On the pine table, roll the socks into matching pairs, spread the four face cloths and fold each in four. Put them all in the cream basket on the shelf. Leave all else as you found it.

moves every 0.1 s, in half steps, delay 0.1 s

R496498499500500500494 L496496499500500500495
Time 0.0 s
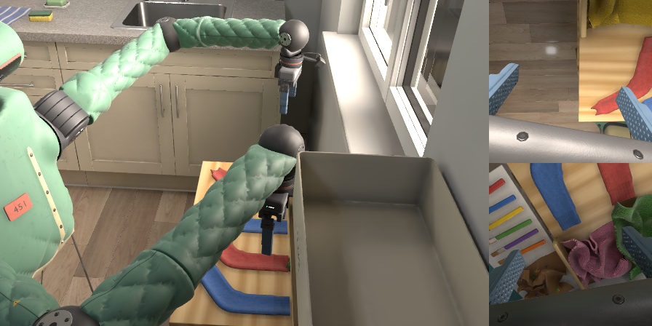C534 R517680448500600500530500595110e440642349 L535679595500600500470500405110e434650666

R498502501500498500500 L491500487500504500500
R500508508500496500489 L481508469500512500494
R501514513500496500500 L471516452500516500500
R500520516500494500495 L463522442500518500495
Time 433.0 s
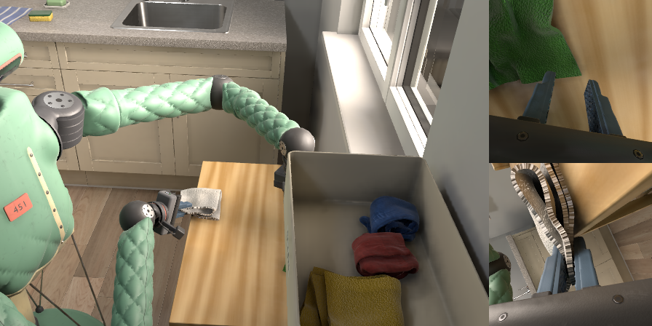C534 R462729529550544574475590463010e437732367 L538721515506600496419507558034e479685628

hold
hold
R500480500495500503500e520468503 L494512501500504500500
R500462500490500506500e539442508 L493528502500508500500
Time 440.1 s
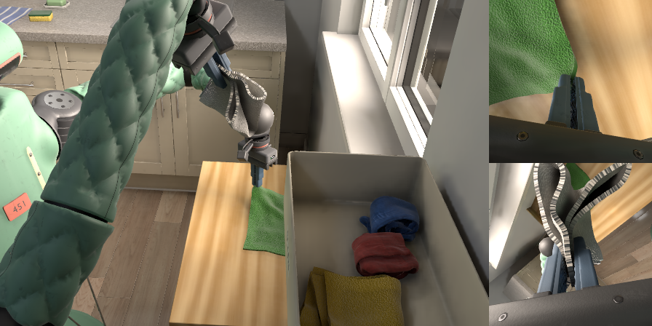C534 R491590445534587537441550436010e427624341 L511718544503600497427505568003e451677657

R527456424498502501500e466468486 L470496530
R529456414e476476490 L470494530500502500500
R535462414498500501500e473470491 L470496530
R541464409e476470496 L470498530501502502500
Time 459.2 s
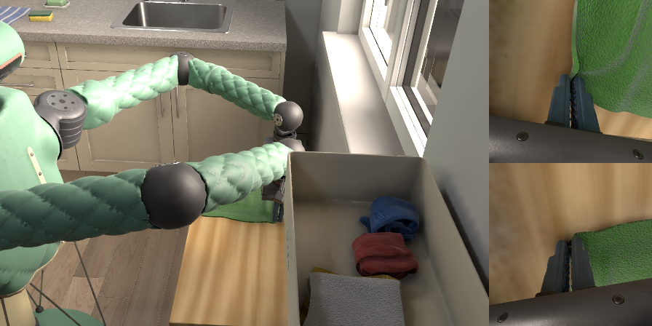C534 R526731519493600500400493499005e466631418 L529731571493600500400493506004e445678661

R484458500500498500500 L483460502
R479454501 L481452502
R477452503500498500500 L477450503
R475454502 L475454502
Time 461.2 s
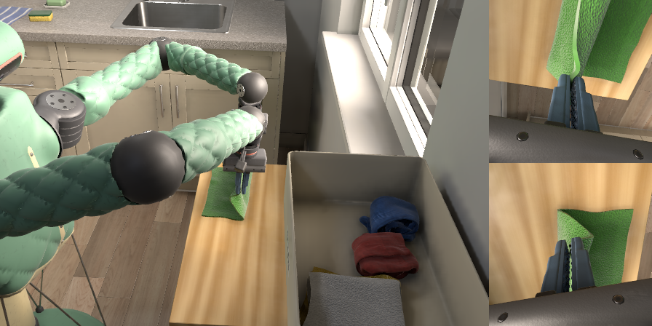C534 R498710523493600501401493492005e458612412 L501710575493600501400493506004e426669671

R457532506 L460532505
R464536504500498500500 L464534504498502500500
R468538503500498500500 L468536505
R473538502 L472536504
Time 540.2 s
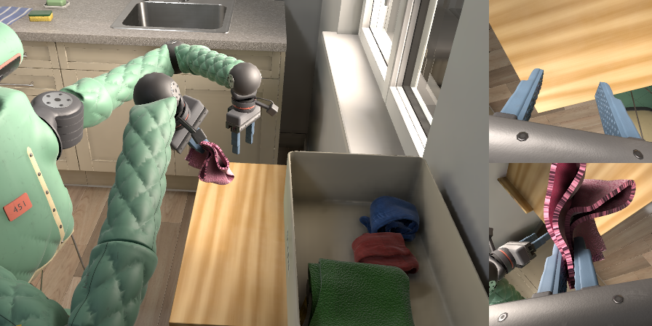C534 R477651489536582545448557436009e442650349 L501696559500600500445500416059e439670665

R515420440492504506500
R514420444
R513418446495502503500
R513418446498502501500
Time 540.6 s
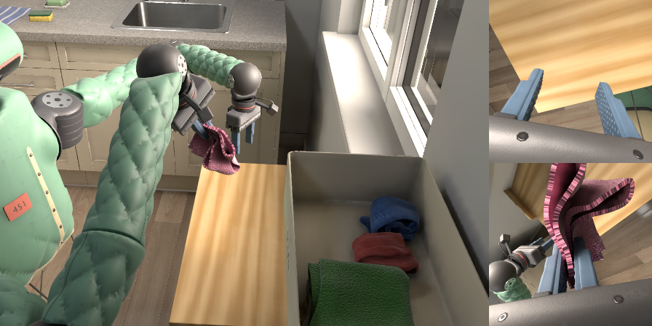C534 R481635478534585541445553435009e437642345 L501696559500600500445500416059e439670665

R513418446498504501500
R513418448
R513416448
R511416447498502501500
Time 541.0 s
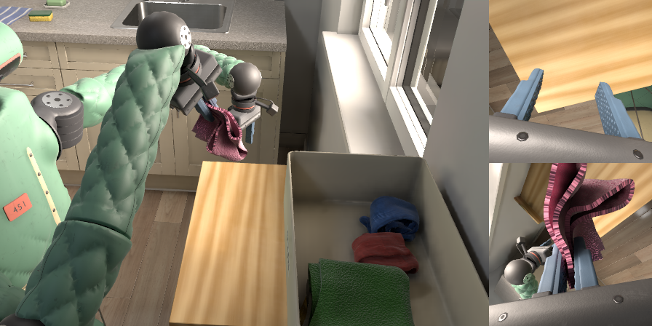C534 R484618467534585540444552436009e432635342 L501696559500600500445500416059e439670665

R511418445498504501500
R514422444498504501500
R514426444
R514432444498502501500
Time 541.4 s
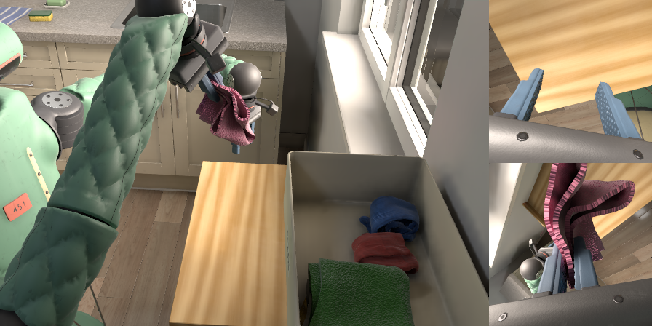C534 R488601455534586538443551436009e428628341 L501696559500600500445500416059e439670665

R516436442498504501500
R519444439
R520450435498502501500
R524452428
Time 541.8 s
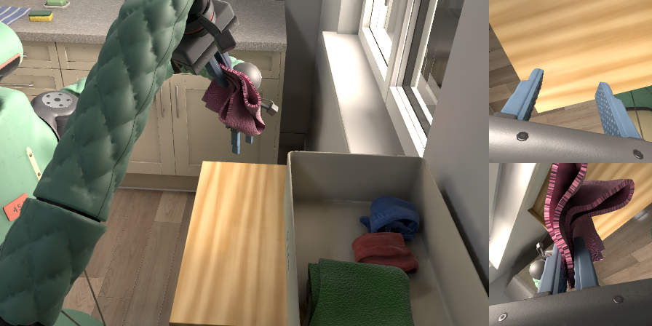C534 R492589443534586537442551437009e425623340 L501696559500600500445500416059e439670665

R526456426498502501500e477472492
R532458421498502501500e467462490
R535458416498502501500e477470494
R540464413e491484502
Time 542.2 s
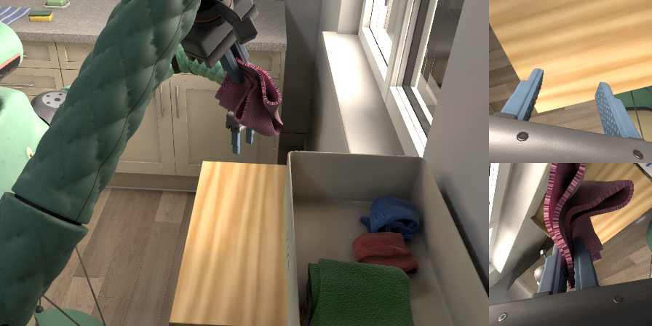C534 R499580427534587536441549436009e419617337 L501696559500600500445500416059e439670665

R544468414498500501500e485472503
R546472412497500503500e486470507
R542472413
R543482418498502501500e505488514
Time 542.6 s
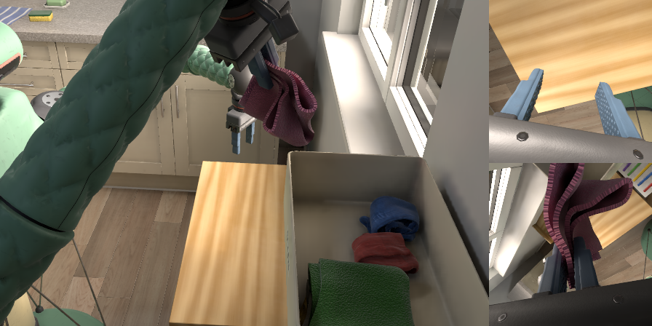C534 R508574409532588536440548436009e415611337 L501696559500600500445500416059e438670665

R544488420496502501500e499476514
R545496425496500501500e503480515
R545502426498498501500
R551512426498496501500
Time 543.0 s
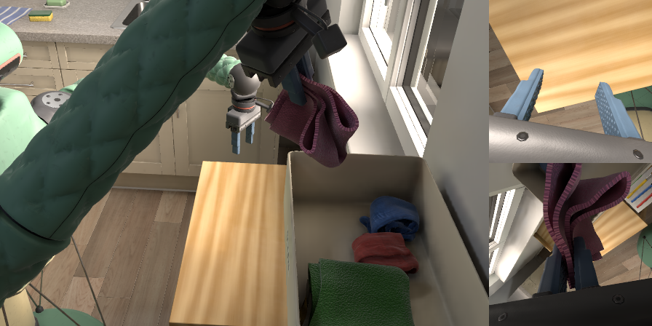C534 R518572393532588535440547435009e413607338 L501696559500600500445500416059e438670665

R553516426498496501500
R552518428496496501500
R550518432496496501500
R543518441496496501500
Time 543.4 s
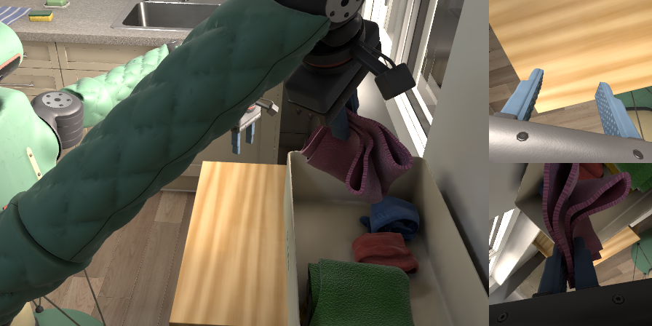C534 R530576378529589535442546433009e418608341 L501697559500600500445500416059e438670665

R540518444498496501500
R532514454498496501500
R523510464496496501500
R509504480
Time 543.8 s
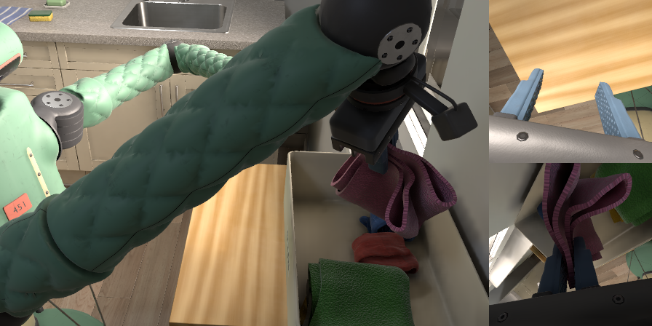C534 R539580368528589535444545430009e423608346 L501696559500600500445500416059e438670665

hold
hold
hold
R498498500498498501500
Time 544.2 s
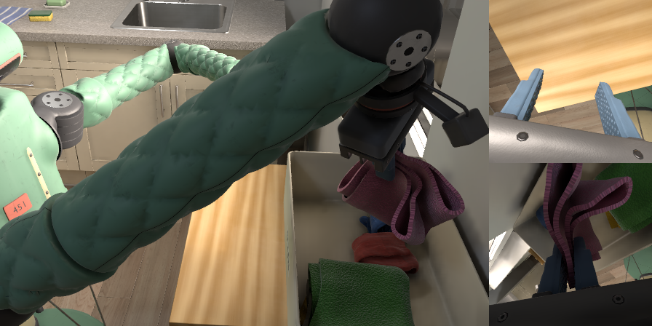C534 R540580366528590534444544430009e424608348 L501696559500600500445500416059e438670665

hold
hold
hold
hold
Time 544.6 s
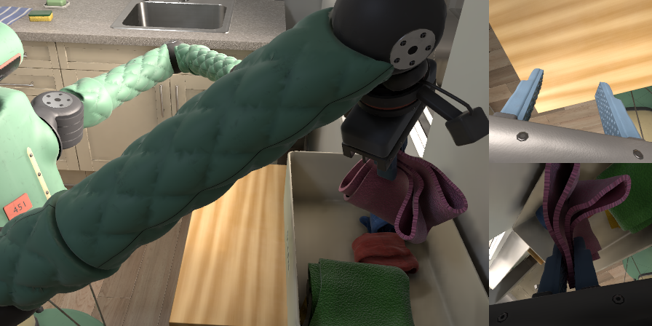C534 R540580366527590534444544429009e424607348 L501697559500600500445500416059e438670665

hold
R494498499
hold
hold
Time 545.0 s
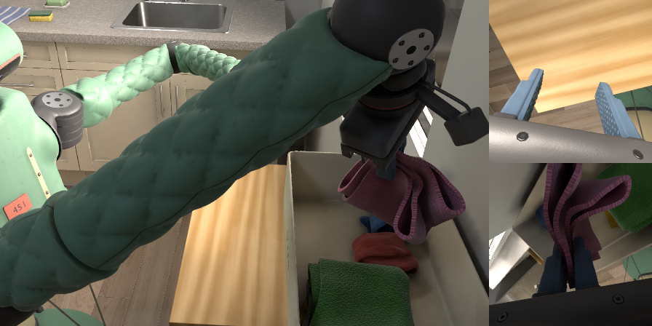C534 R540580366527590534445544429009e424607348 L501696559500600500445500416059e438670665

hold
hold
hold
hold
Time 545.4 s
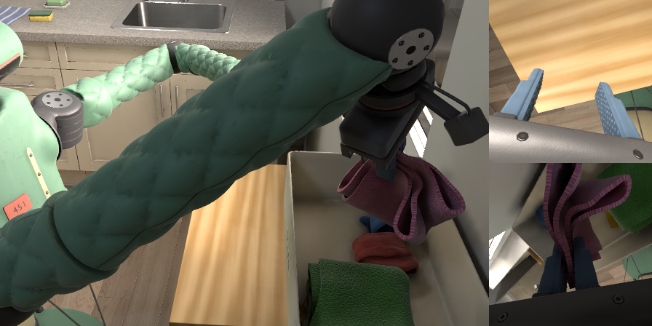C534 R540580366527590534444544429009e424607348 L501696559500600500445500416059e438670665

hold
R493508494
R490520489
R489530485500498502500
R490534483
R488536483500498500500
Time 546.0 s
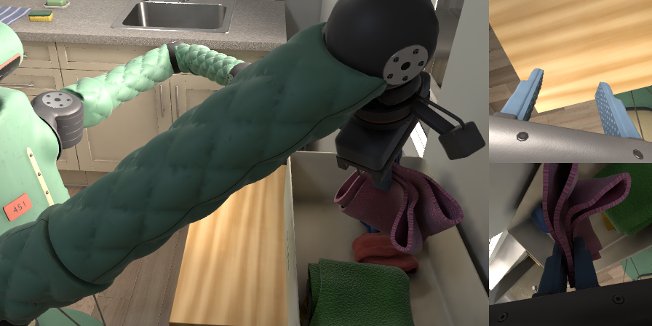C534 R539584365527590534445543429009e423610345 L501696559500600500445500416059e438670665

R485536484
R485534486
R487534486
R485526484500498500500
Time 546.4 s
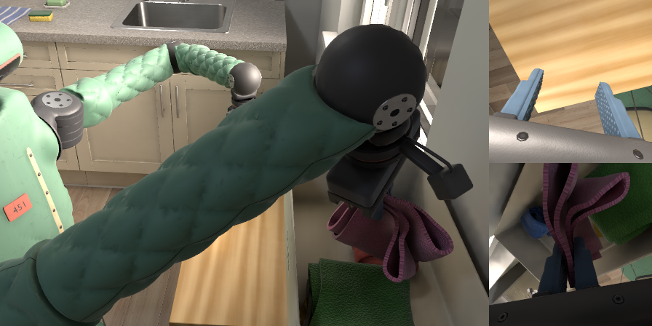C534 R537592362527590535445544429009e420616338 L501696559500600500445500416059e438670665

R483520486
R481514485500498500500
R481512485
R483510486500500500500
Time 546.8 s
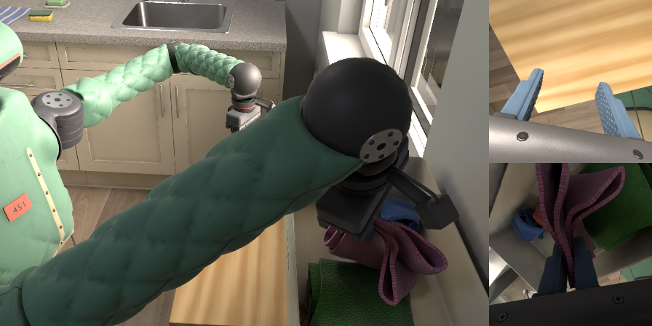C534 R534597359527590536446545429009e416621333 L501696559500600500445500416059e438670665

R487512485500500498500
R489512485
R491514486
R491514487500498500500
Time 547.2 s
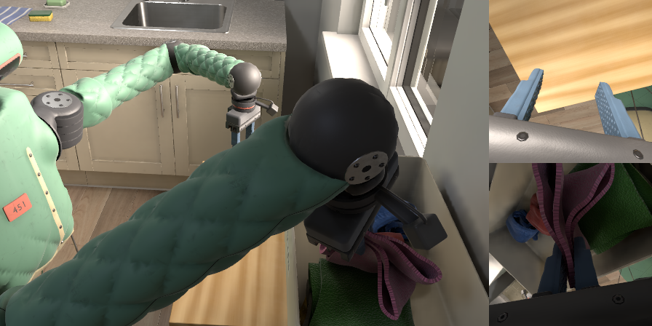C534 R532600356528589536446546429009e413624329 L501696559500600500445500416059e438670665

R491516487
R490520489500500500500
R490524491500500500500
R490528491
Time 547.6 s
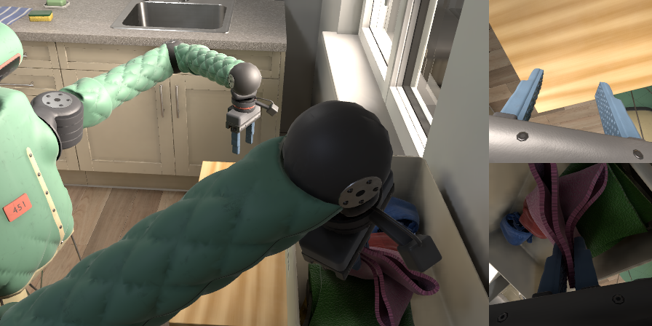C534 R531604354528589537446546429009e411627327 L501696559500600500445500416059e438670665

R492530490
R494526492
R493520494
R495510497
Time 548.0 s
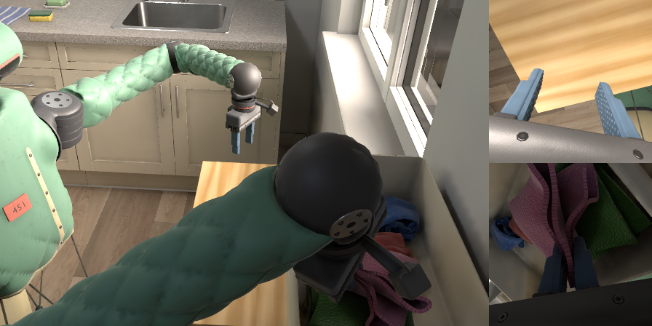C534 R530610353528589537446546430009e409631323 L501696559500600500445500416059e438670665

hold
R496498499
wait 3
R497498497
hold
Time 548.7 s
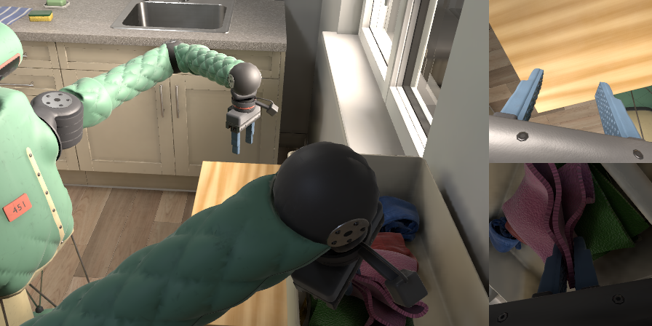C534 R530612352528589537446546430009e408632323 L501696559500600500445500416059e438670665

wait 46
R495498497500500500513
R495496497
R495494497500500500526
R495490497
R493488494500500500511
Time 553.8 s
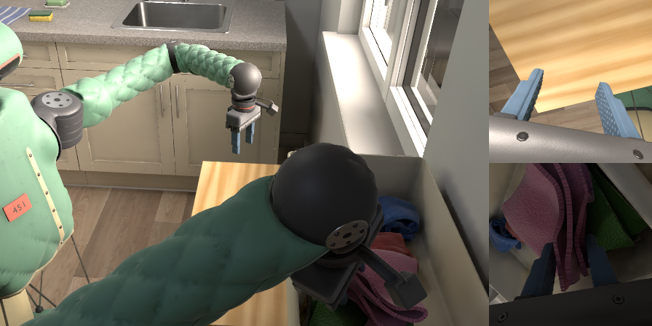C534 R529612352528588537446547430035e408632322 L501696559500600500445500416059e438670665

R491484494
R490480491500500498504
R489468487
R484458482
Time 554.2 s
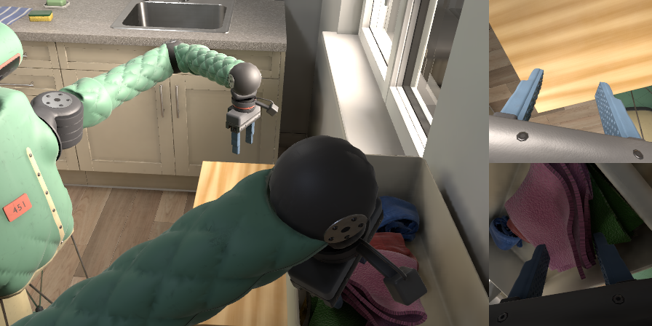C534 R528609351528588537446547430050e408631323 L501696559500600500445500416059e438670665

R480448479
R480446483498500501500
R480440507492506508500e515448532
R479434534485510513500e509416546
